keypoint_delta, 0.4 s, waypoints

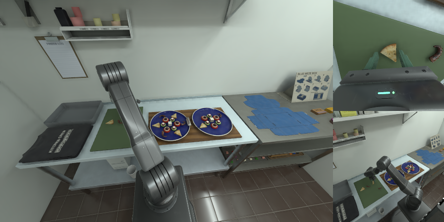R -300 678 673, 0 100 0, 44 0 -90, 58. Base. Head -7 42. Camera 718, 0 67 74, 100 0 0

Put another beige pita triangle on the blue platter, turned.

R502515500 B500500500 E501500
